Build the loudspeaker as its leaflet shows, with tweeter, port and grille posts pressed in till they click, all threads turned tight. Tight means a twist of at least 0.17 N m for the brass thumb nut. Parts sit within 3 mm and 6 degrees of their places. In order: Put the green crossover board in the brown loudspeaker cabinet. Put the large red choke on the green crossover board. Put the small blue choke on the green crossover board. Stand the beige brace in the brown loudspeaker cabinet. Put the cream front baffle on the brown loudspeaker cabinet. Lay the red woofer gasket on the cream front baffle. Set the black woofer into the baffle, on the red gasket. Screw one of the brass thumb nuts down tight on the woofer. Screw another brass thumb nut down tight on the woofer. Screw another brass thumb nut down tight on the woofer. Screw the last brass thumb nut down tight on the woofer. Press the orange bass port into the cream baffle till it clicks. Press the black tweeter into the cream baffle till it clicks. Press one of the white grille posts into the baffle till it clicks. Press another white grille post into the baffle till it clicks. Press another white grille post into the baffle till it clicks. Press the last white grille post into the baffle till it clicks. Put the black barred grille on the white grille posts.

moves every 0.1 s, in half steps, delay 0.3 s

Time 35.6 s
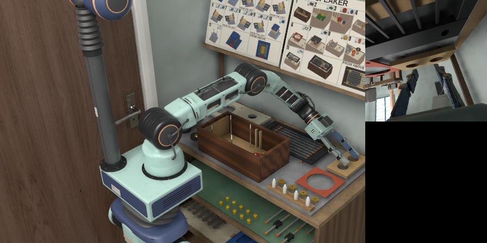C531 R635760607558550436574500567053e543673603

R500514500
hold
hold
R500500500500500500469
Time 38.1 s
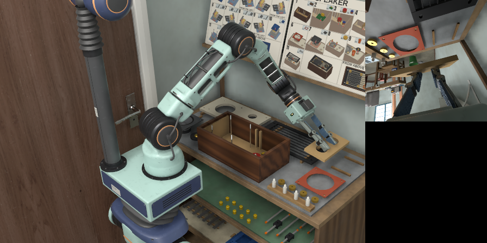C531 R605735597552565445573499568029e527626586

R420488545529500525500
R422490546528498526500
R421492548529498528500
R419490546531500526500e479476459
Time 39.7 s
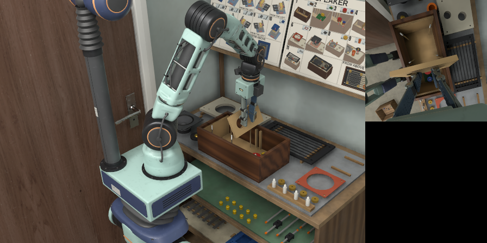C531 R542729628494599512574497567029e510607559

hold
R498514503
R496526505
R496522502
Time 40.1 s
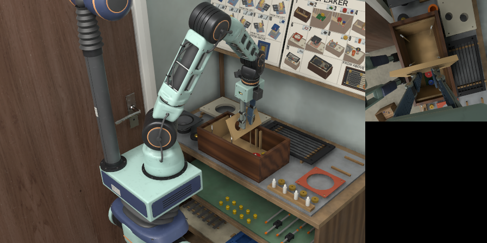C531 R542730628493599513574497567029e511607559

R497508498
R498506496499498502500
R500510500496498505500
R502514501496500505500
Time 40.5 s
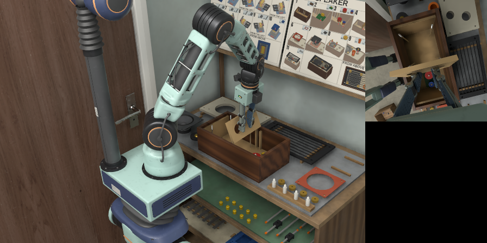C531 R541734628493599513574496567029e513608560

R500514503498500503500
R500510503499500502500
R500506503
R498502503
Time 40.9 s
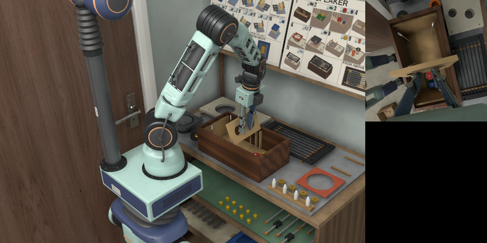C531 R541737629490599510574500568029e516610562

R496500502502500501500
R502502497510500510500
R509504492521500519500
R511508489527500523500
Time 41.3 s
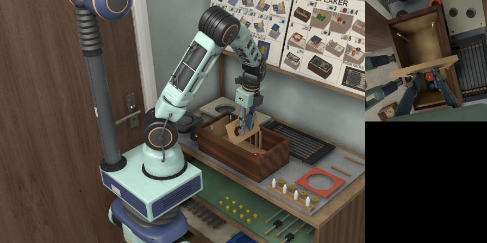C531 R541737629490599510574501567029e517611562

R511508489527500523500
R510510490524500521500
R510510490521500519500
R506506492514500511500
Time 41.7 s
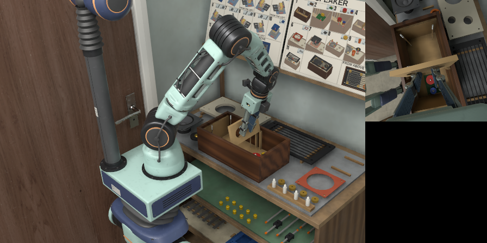C531 R542739627474593527574501568029e527618549

R502502497
R501500498498500499500
hold
R503500500
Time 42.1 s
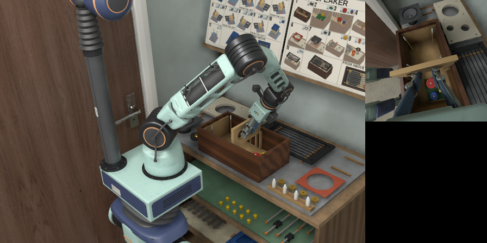C531 R544740626466586537574500568029e533625540

R503502500
R501516498
R501534498
R501546498
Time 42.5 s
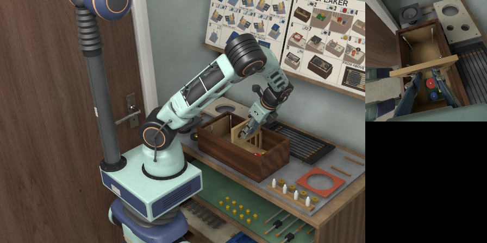C531 R544741626466587537574501568029e533625540

R501550498
R501550498
R501548498
R501544498
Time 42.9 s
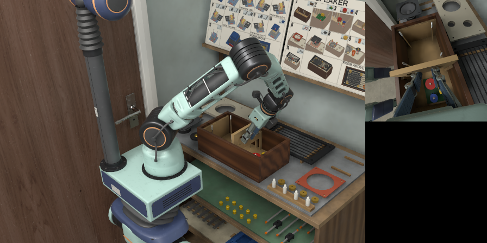C531 R544750626466586537574501568029e538630542

R501536498
R501520498
hold
R501502498
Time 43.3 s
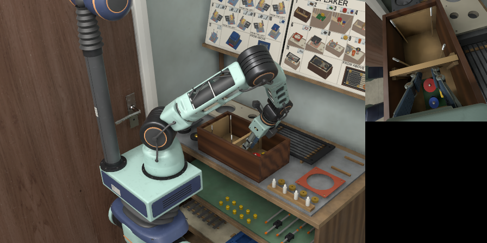C531 R543759626466586537574501568029e542636543

hold
R501502498498500499513
hold
hold
hold
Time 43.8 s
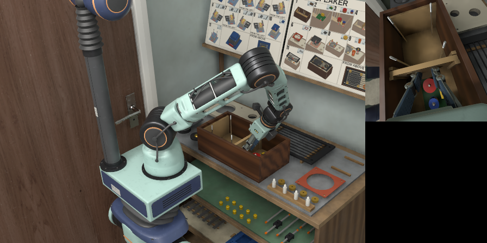C531 R544759626466587537574501567032e543636543

R500496500
R505486494
R511474489
R511470489
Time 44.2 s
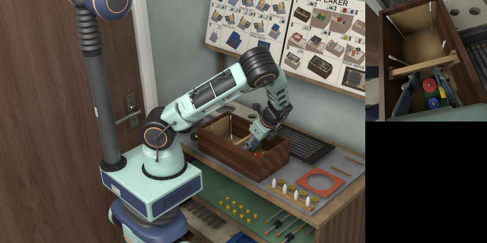C531 R544759626466587536574501568042e542636544

R510468490
R505462494
R501450498
R498430509498504499500
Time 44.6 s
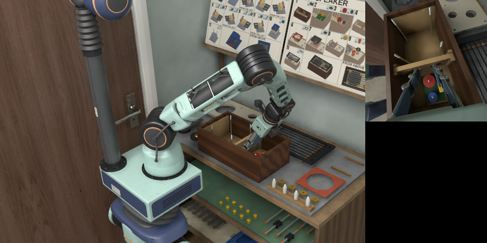C531 R546753624466587536574501567042e540632541

R496416522496512499500
R491428548489526501500
R486454575484538501540
R483480598482550501540
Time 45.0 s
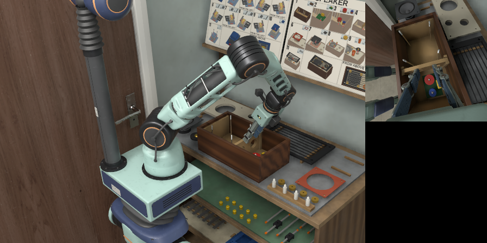C531 R546739625469588536577501564042e531623541

R480496608480558500540
R479502613483560499540
R480502611485562496533
R480502608488562496500
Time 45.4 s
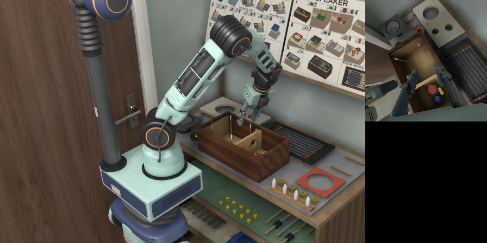C531 R543733644481592533594508533063e523614560

R478502614491564496500
R479502613492564494500
R480504608495562494500
R486514607498560493500
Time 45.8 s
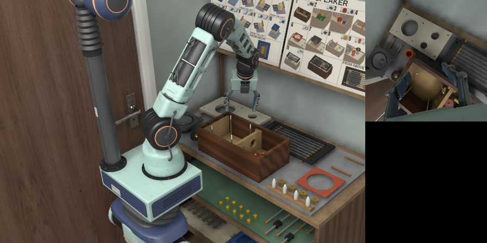C531 R538733671500596528598506481096e512613584

R494526604498556493500
R507548593500544493500
R519570580502532494500
R532586560502518497500
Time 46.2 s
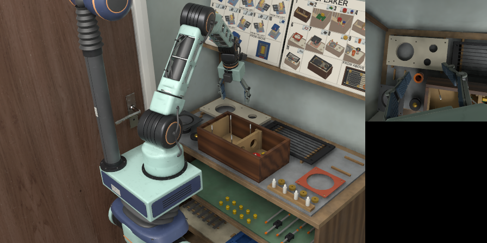C531 R536736691514596523584501445096e500620606

R538586542
R533572526
R523552515
R512526507
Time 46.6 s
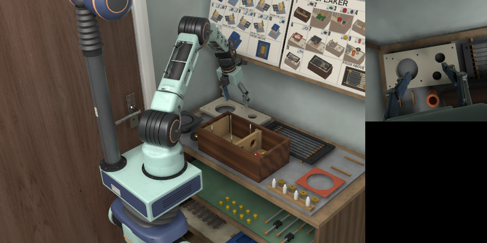C531 R541752706519596521574500433096e500637622

hold
hold
hold
R499514502
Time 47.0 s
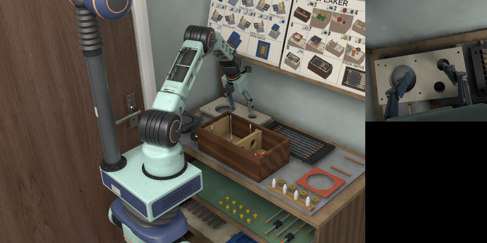C531 R544758708520596522574500433096e503643625

R498528503
R498536503
R500530500
R500518500
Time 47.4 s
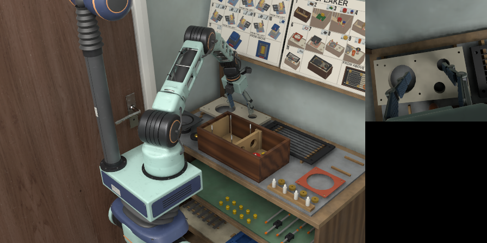C531 R544761708520596522575500433096e503645626

hold
hold
R500500500500500500471
hold
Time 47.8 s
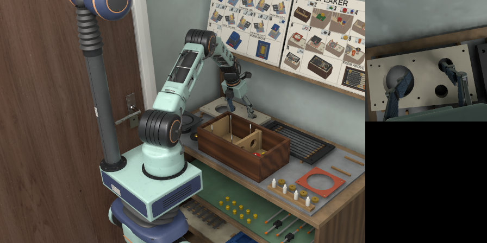C531 R544765709520596522575500433096e503647627

hold
hold
hold
hold
hold
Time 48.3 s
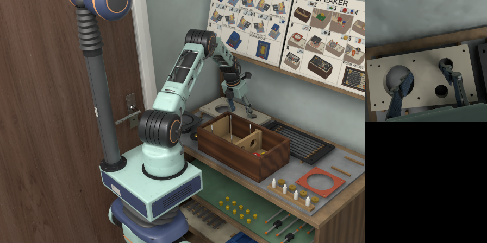C531 R544765709520596522574500433076e503647627

hold
R498496499500500500490
R494480495
R492458491
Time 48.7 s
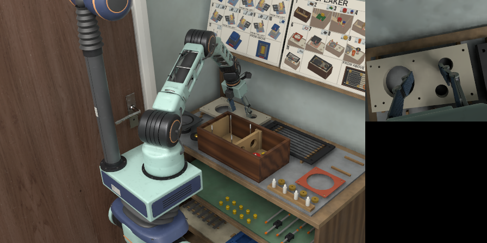C531 R544765709520596522574500433075e503647627

R485426486
R479406481
R475394481
R475396476
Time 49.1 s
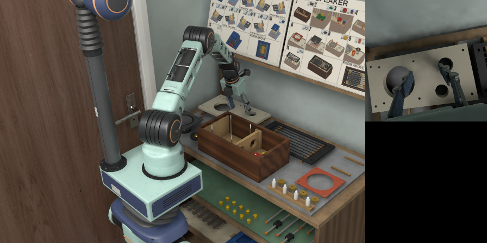C531 R542755706520596522574500433075e501641624

R479398469e486434446
R483402457500498500500
R489412439
R494426425
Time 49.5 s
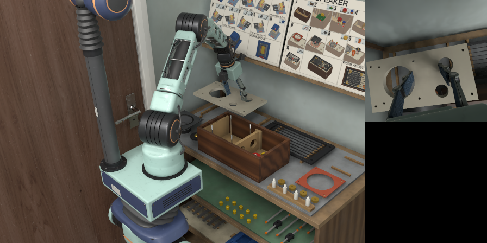C531 R537736701520595522574500433075e496626614

R503444411
R509460403499502502500
R514478397
R516490394
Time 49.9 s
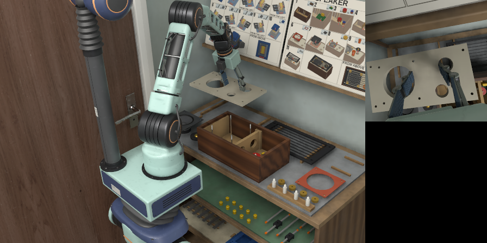C531 R536719683520595523575500433075e492612598

R519496393
R520498395
R520500392
R519502396
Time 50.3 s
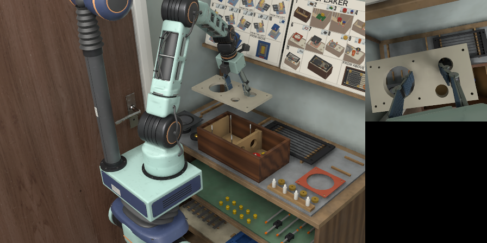C531 R540717660520595523574500433075e489603583

R518514398
R516532407
R514556430
R508570456
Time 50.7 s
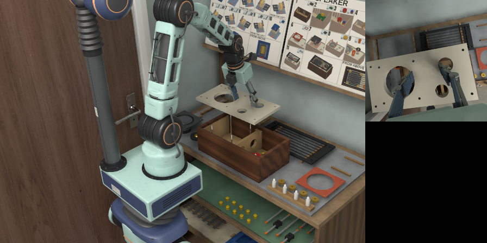C531 R543718641520595523574500433075e485599570

R504566478
R502546491
R500522497
hold
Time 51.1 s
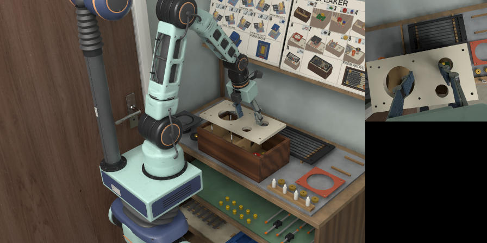C531 R545733630520596522574500433075e490601572

hold
hold
hold
hold
R502506501499502502500
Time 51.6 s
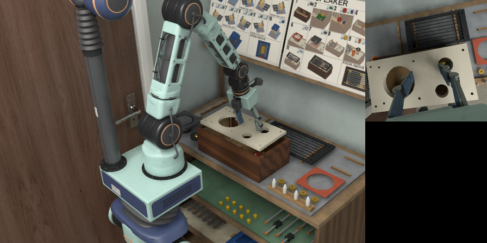C531 R545735629520596522574500433075e492601573

R502514501499506502500
R500520503500504497500
R497518500
R502514497501500496500
R503510500
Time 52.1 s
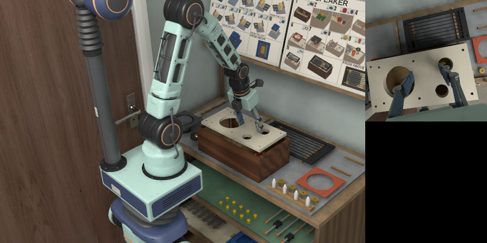C531 R546739630521596521573499431075e493602576

R500506500
R498502499
R496498499
R493498500
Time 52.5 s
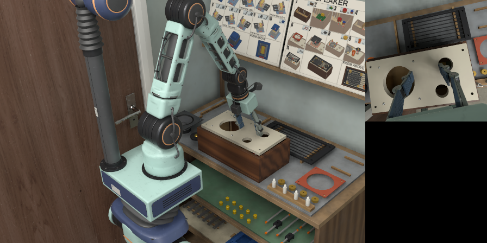C531 R546741630522595521573499431075e494603577

hold
R496500499499500502500
R497502500499500504500
R497504500
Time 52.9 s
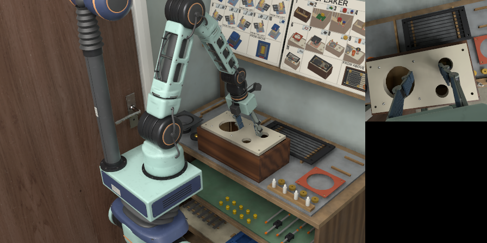C531 R545741630522595521572498431075e493603578

R500506500499500504500
R500506500
hold
R500500500
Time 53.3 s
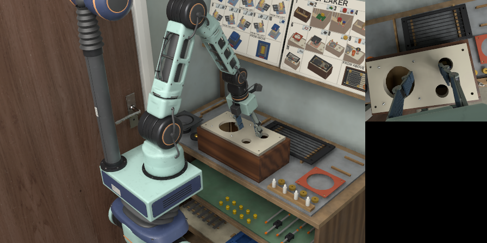C531 R545742630520596521572500431075e495604578

hold
hold
R501504498
R503510500
R503508500
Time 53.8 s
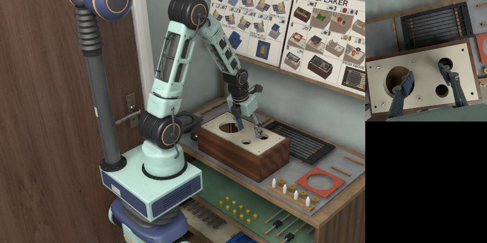C531 R545743630520596520572500431075e496604579

hold
R500502500
hold
R500504500502500501513
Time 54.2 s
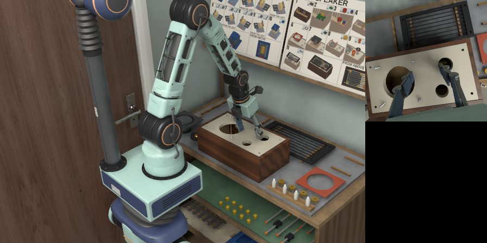C531 R545744630520596520572500431075e497605579

hold
R500502500
R499498502500500500500
R499494502
R500476500
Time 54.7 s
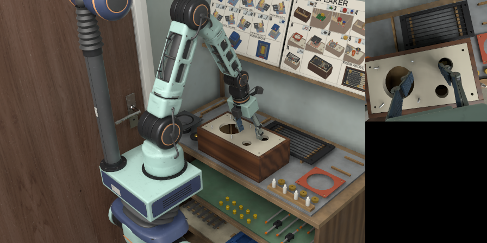C531 R546745630519596521573500431086e498605579

R504458495
R519448485499502502500
R539452472499502504500
R559472449497502508500
